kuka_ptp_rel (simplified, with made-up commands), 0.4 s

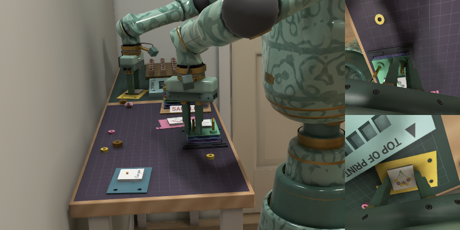R joints 54 61 -60 87 98 -94 75, 476 -417 16, 1 0 -100, 41 91 0, 48. L joints 86 34 -105 115 97 -89 -8, 382 117 42, -1 0 -100, 87 -50 0, 16. Torso joints 320. Base. Camera 589 1147 406, -15 -94 -30, -98 17 -5

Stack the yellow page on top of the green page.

R: PTP_REL {A1 2.90, A2 2.12, A3 0.27, A4 3.97, A5 3.93, A6 -4.77, A7 3.55}
R: GRIP(44.1)
L: PTP_REL {A1 -0.01, A2 0.18, A3 -0.02, A4 0.14, A5 -0.04, A6 0.03, A7 -0.05}
L: GRIP(30.7)
